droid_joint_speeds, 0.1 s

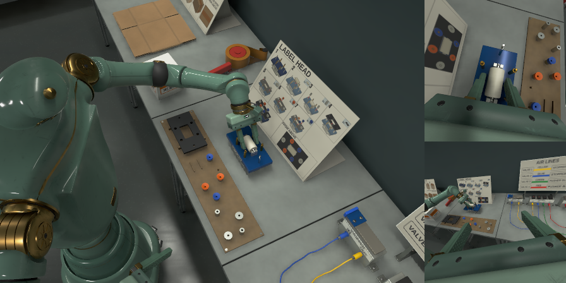R joints 13 69 33 125 -96 83 -37, 416 -321 1261, 64 65 -41, 73 -68 5, 110. L joints 51 39 -38 81 -131 89 -68, 581 231 935, 26 -50 -83, -89 -45 -1, 41. Torso joints 356. Base. Camera 473 -530 2000, -2 58 -81, 100 3 0

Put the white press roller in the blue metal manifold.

[0.00, 0.01, -0.02, -0.01, 0.00, -0.01, 0.00, 0.00, 0.00, -0.01, 0.00, -0.01, 0.00, 0.00, -0.01, 0.58, 0.000, 0.000, 0.000, 0.00]
